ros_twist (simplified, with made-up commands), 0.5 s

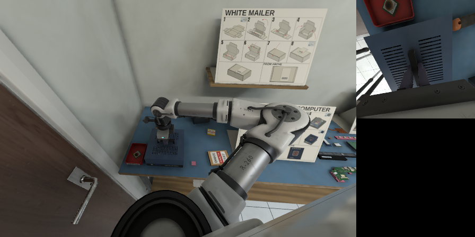R 608 -63 101, 0 -1 -100, 95 -33 1, 14. Base. Head -16 45. Camera 248 -23 620, 68 -20 -71, -28 -96 0

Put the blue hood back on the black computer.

twist: {linear: {x: -0.002, y: 0.001, z: -0.002}, angular: {x: 0.00, y: 0.00, z: 0.00}}
gripper: {position: 0.045}
cmd_vel: {linear: {x: 0.000, y: 0.000}, angular: {z: 0.000}}
head: {pan: 0.00, tilt: 0.00}
